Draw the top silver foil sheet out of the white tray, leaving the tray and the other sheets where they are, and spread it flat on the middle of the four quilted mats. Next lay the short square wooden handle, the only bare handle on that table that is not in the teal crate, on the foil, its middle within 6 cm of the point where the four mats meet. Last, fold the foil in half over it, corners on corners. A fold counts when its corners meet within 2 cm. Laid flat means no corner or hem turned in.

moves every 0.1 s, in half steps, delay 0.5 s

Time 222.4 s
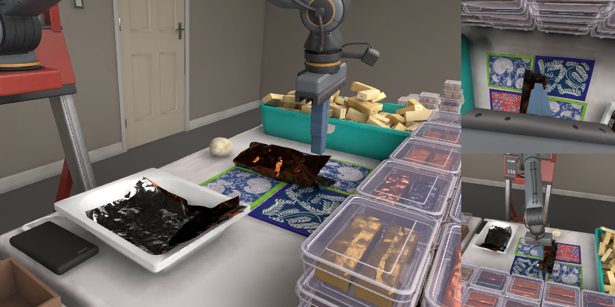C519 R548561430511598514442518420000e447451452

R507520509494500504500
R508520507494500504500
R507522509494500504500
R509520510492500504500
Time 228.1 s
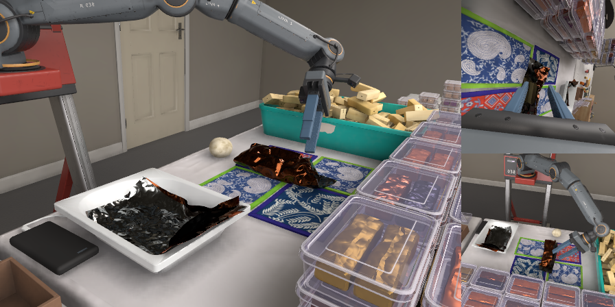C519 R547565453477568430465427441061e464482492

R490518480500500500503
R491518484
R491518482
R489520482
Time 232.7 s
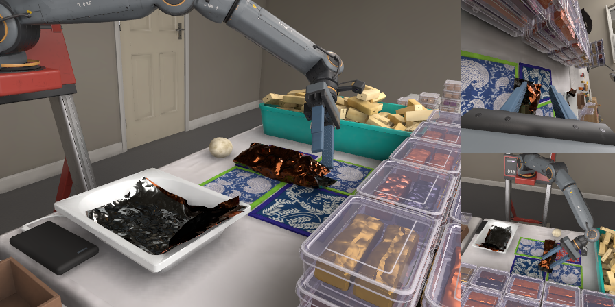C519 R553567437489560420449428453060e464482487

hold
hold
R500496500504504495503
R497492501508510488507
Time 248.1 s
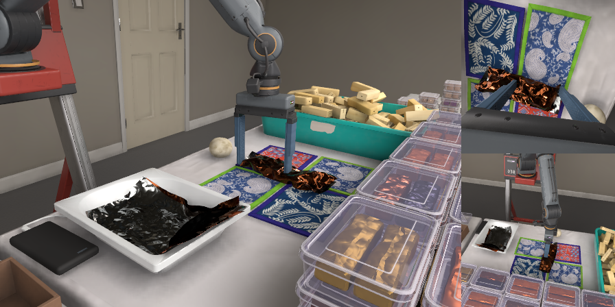C519 R522578452505600497413506550114e441437467

R504494508500526500500
R505498510500530500482
R505500510500530500500
R505502510500530500490
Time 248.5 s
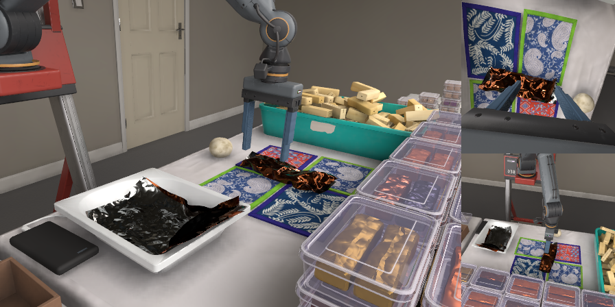C519 R523570454496600502418496556083e441437467

R504500508500526500500
R504500506500518500500
hold
R500500500498502499500
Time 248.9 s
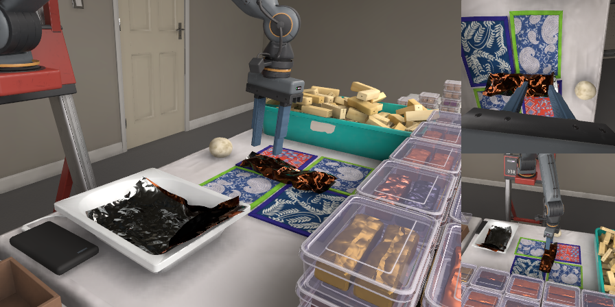C519 R524569455496600504431495572047e441437467

hold
R500498500500500500500
R501500498500500500503
R506504494
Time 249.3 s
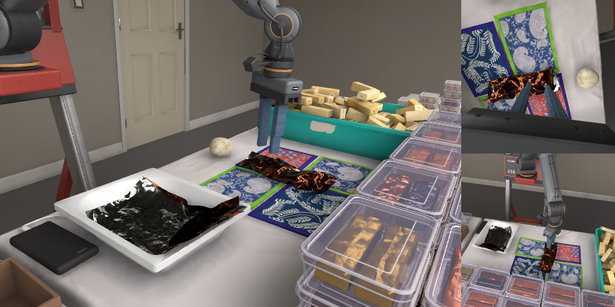C519 R525569457497600504446495584037e441437468

R515506488500502500507
R524510481
R529512478500502500508
R524520481
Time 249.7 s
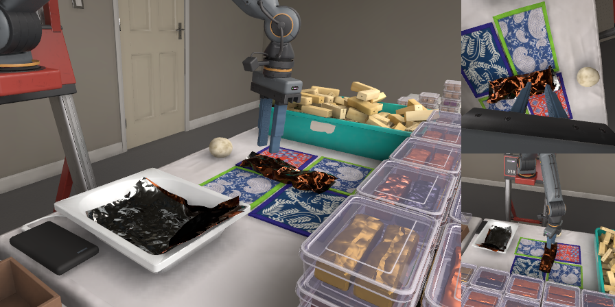C519 R525569457497600504447495584037e441437468

R515526488503500499500
R506526494
R501518498502502501500
R499510502
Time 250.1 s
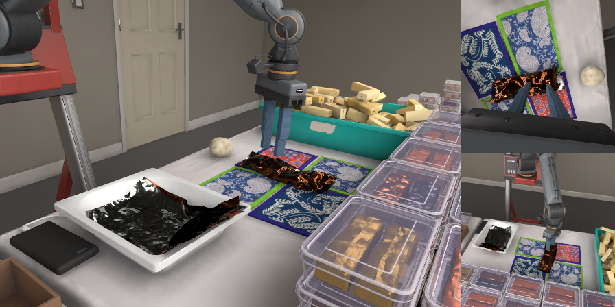C519 R528570455497600504448495585044e443440467

R500504500500500500500
hold
hold
hold
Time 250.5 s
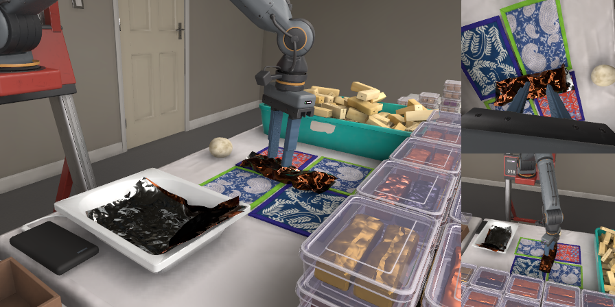C519 R531575452497600505448494585045e447445464

R500502500
R500504500
R500508500
R500510500
R502510501
R500508500
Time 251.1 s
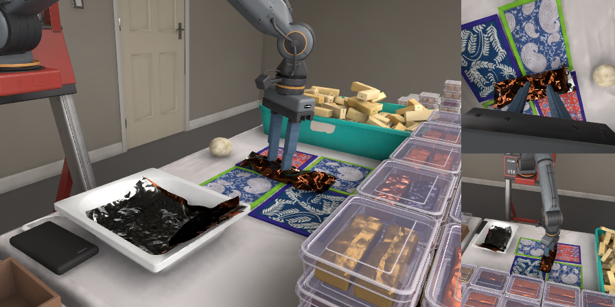C519 R531577452497600505448494585045e448446464

R500500500
hold
hold
hold
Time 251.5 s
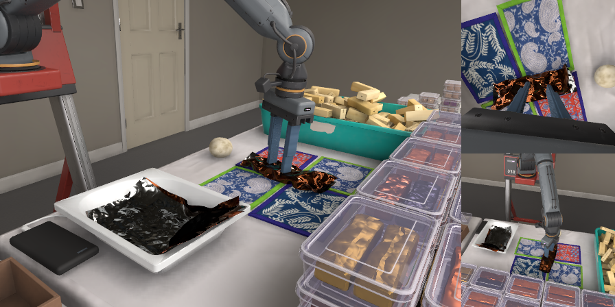C519 R531578452497600505448494585045e448447464

hold
hold
R496502505498500499503
R493502508495498496513
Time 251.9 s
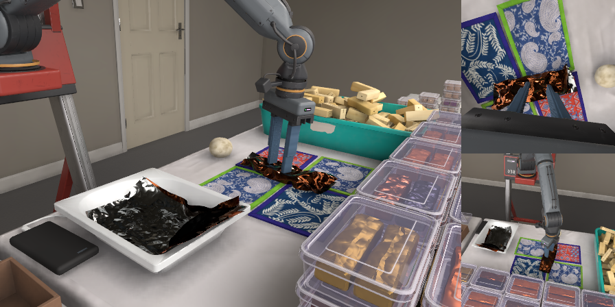C519 R532578452497600505448494585045e448447464

R492504510491498495500
R493506508487500494523
R494506511484500490500
R493508508482500490510
R494510506482500490500
R495508507484500490507
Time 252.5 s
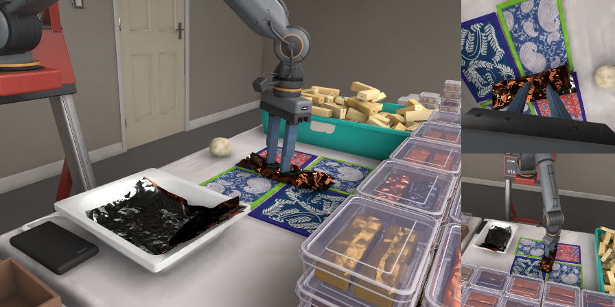C519 R531579453499600502448498585048e447446465

R495508509489500494500
R497506508495500496507
R495504507
R494502506501500503506
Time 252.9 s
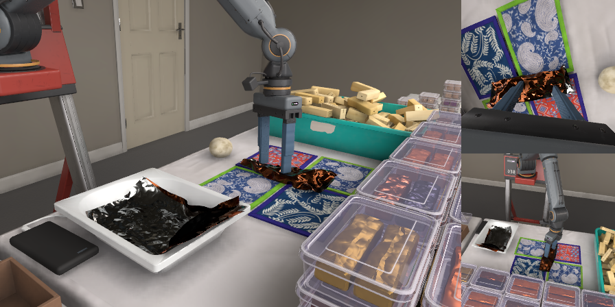C519 R529580455506599490448512585078e445441470

hold
hold
hold
R499504504502504501500
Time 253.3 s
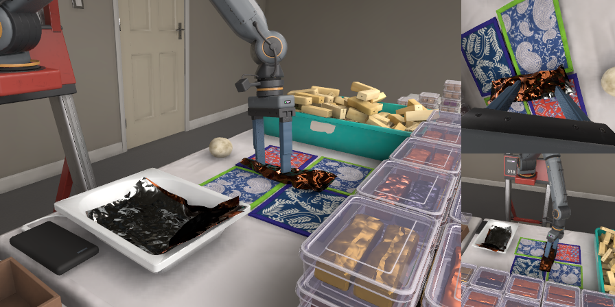C519 R529581457511598483449520583092e444439474

R497506509504506501510
R496504511
R497504509506502502508
R495504509
R495504507503500503507
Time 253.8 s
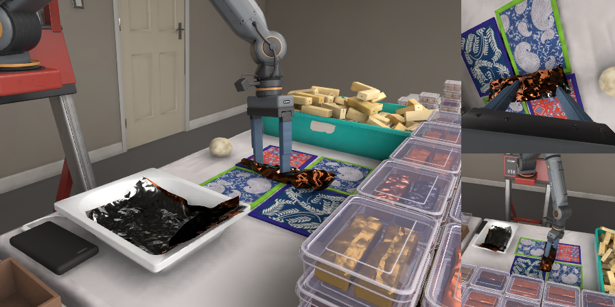C519 R528581457510598483449519584098e444439475

R495504509
R495504507504500501504
R496504505
hold
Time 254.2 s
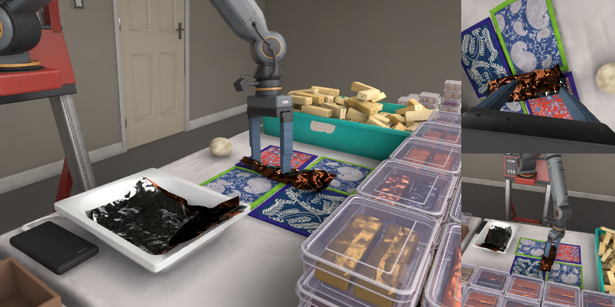C519 R527582459509598485451518585117e444439475

hold
hold
R497494501505500504500
R497482503509498505497
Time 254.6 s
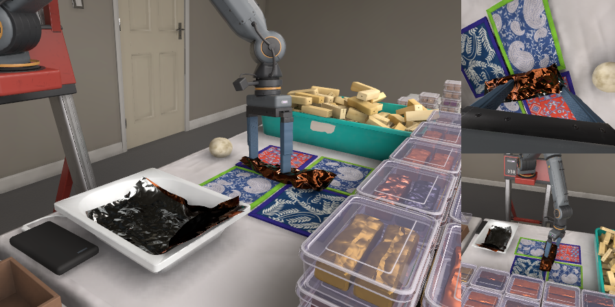C519 R527582461508599486451516585128e443439475

R498468499509496505500
R497456497509494505476
R486450491509488505500
R478448484505484504486
R478454484503484503500
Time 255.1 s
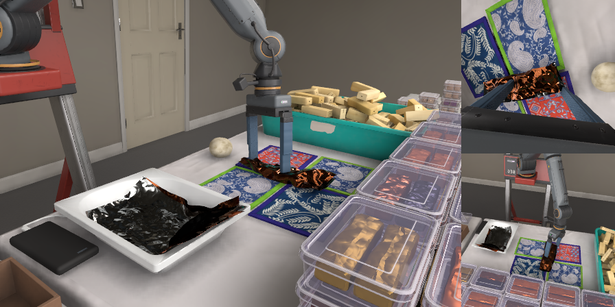C519 R526581461508599487451515586128e443439475

R484468490501488503500
R491484495
R498494499500498500500
hold
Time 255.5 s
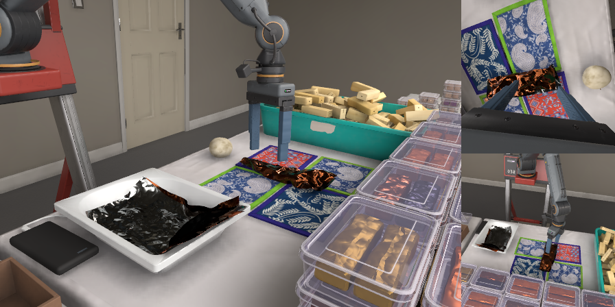C519 R525572460504600494445507583104e440435472

hold
R499506504500500500488
R499510510502500501465
R500514519503498503500
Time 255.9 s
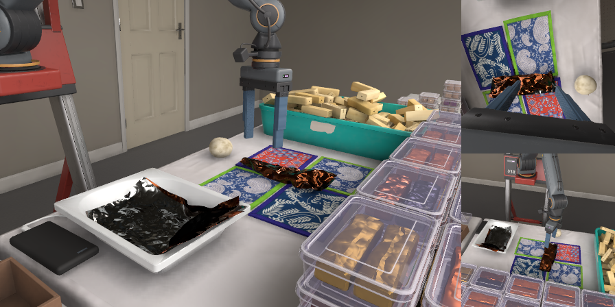C519 R521565458504600495438506578093e435430471

R500518523503498503460
R500520525502500501463
R498520525502500501460
R498522525503498503477
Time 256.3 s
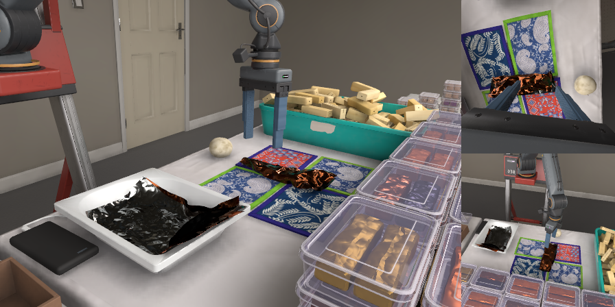C519 R521566458504600496438506578093e435430471

R498522523503498503486
R500524519
R499528515502500501500
R499534508
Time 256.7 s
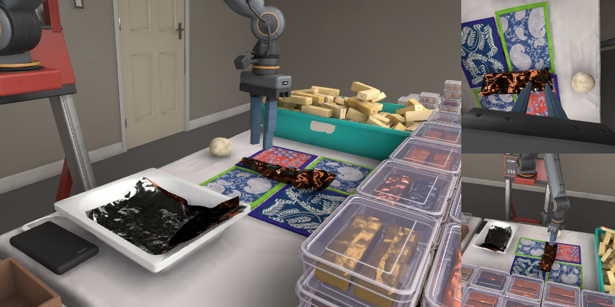C519 R521570463502600498437503578025e437432473

R501534503
R500530500
R500522500
R500510500
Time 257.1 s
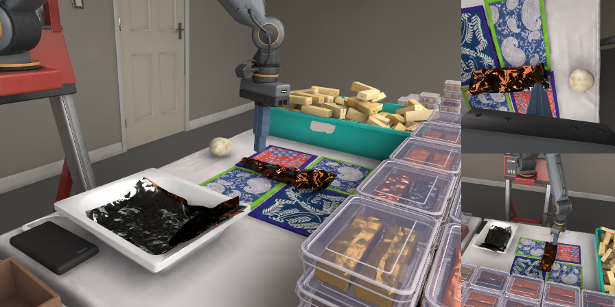C519 R521575468500600499436501577000e440435474

hold
hold
hold
hold
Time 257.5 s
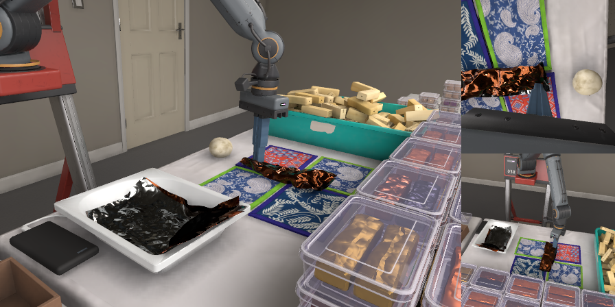C519 R520582469500600500436500577000e443438474

R500502500
R500504500
R500506500
R500506500
R502508501
R502508501
R500500500
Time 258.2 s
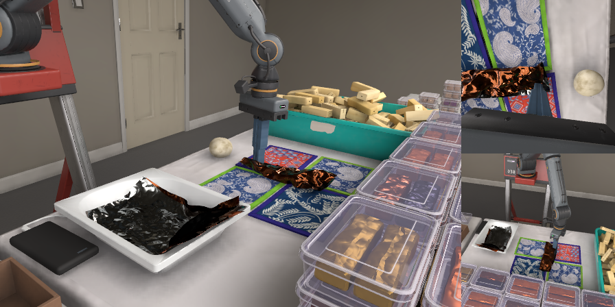C519 R521583469500600500436500577000e444439474

hold
hold
hold
hold
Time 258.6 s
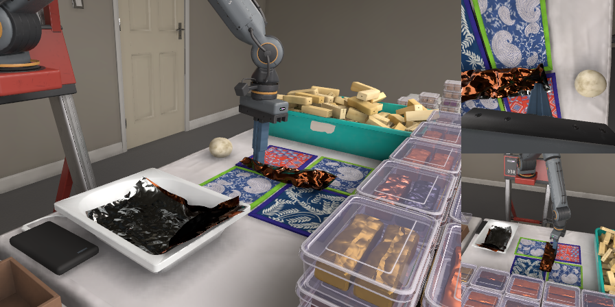C519 R521585469500600500436500577000e444440474

hold
hold
R499500504
R496500505
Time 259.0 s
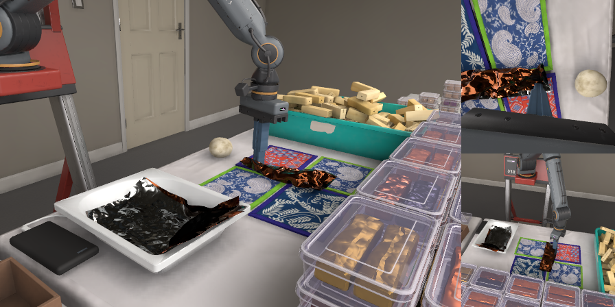C519 R521584469500600500436500577000e444440474

R494502506
R492502510
R492500512
R492500510
R494500506
R496500505
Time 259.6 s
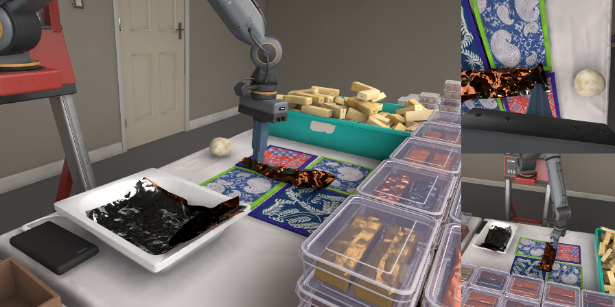C519 R520584469500600500436500577000e444440475

R497500503
hold
hold
hold
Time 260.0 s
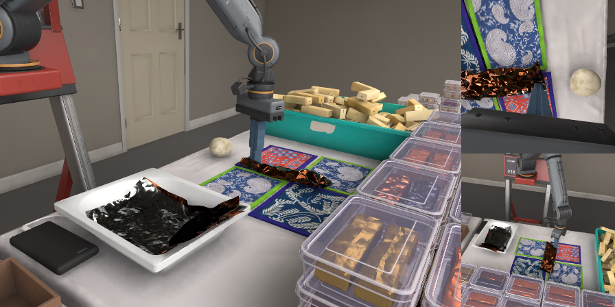C519 R519584472500600500436500577000e443439476

R500490500
R500478500
R500464500500498500500
R503458499499498502510
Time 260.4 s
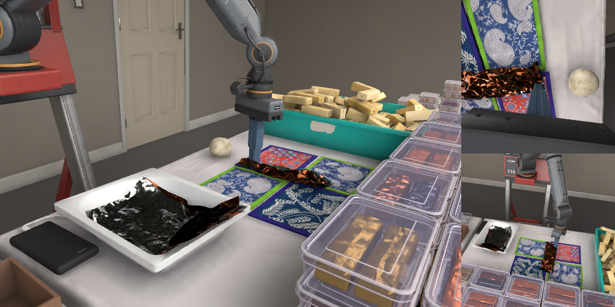C519 R518584472500600500436500577000e443438476

R511458493494494504509
R519464488489488507518
R526470486483482511500
R531472483480480514520
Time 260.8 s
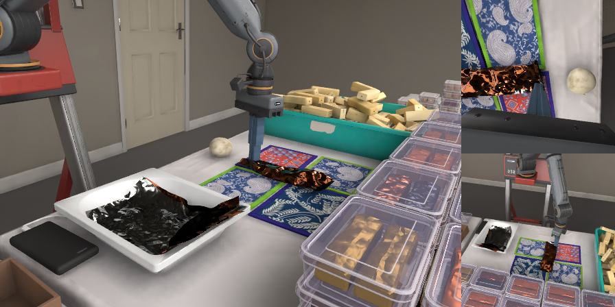C519 R518581472500600500436500577000e442437476

R534474480478480514500
R536476476478478514519
R540482478478478514500
R542488477476478513511
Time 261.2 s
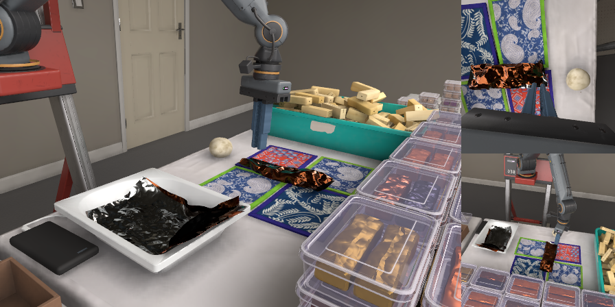C519 R521572470496600494431502572010e440435477

R543492473478478514500
R548496472478478514511
R551504469478478514500
R553508470478476514511
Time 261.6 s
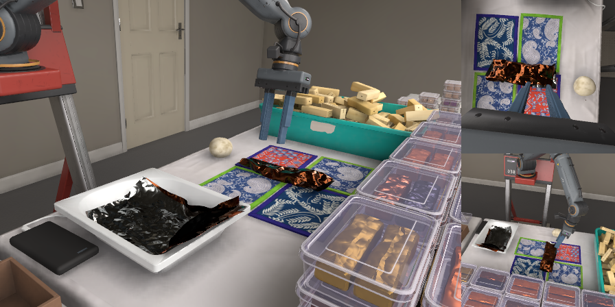C519 R529567466488597477420505559041e446442481

R554510468477476511500
R552510472477478511506
R542508477482484511500
R530506481487488506500
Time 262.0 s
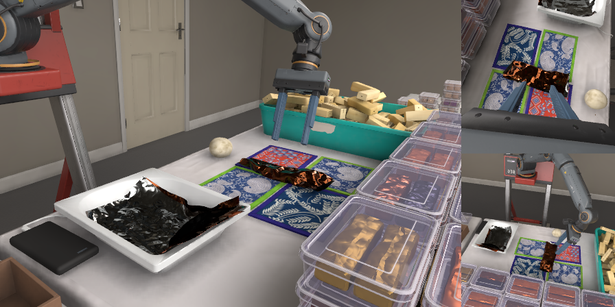C519 R539565460484590459410504544063e454454484

R517502489493492502500
hold
hold
R500500500500500500500
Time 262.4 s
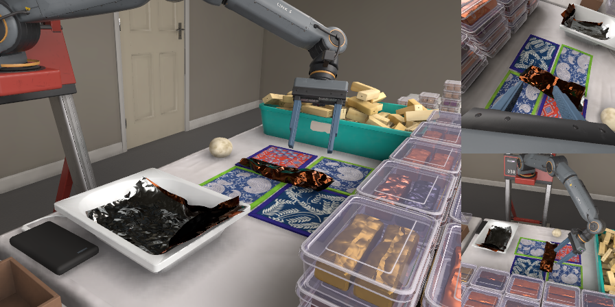C519 R551567454483580442404500528080e462474487

hold
hold
R498494493506502496500
R496490488511506491500
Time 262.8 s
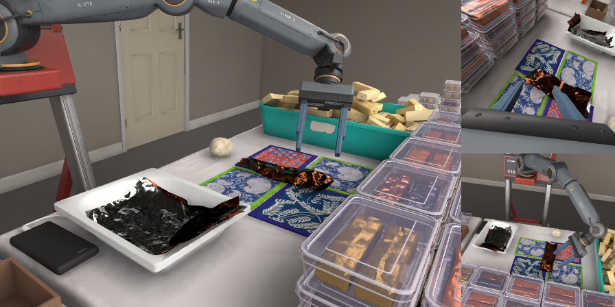C519 R554568452484577438403500524080e464482488

R492484480519508488500
R491484478524508485500
R488478473525510483500
R490482475525512483500
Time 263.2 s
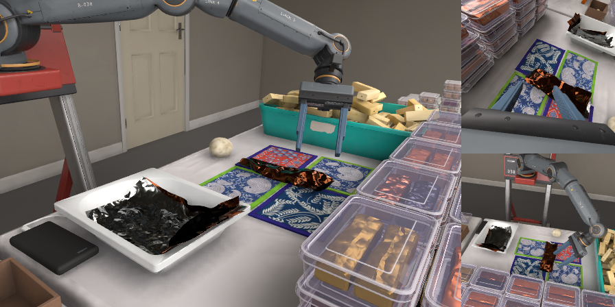C519 R554568452484577438403500524080e464482488

R490486473526512481500
R489492471527510482500
R488498468527510484500
R490502469525510483500
